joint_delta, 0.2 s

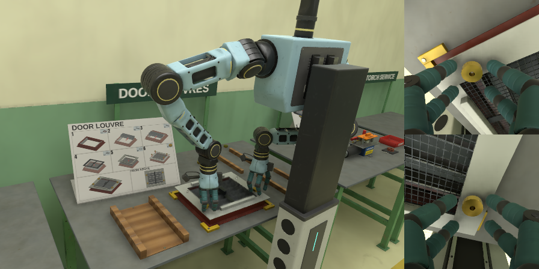R joints -30 -1 -55 101 -22 -88 127, 99 38 62, -8 -2 -100, 27 -96 0, 32, tips 19 -24 131, 19 24 131, -19 24 131, -19 -24 131. L joints 40 78 -122 127 17 -42 -126, 113 286 61, -5 -7 -100, 86 -50 0, 33, tips 19 25 131, 19 -25 131, -19 -24 131, -19 25 131. Torso joints 893. Base. Camera -606 924 685, 73 -59 -35, -60 -79 9

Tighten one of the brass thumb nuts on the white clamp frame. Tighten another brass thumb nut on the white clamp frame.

R594547415490563456251501t500500500i500500500m500500500r500500500 L432514560504439508913501t500500500i500500500m500500500r500500500 B500500500
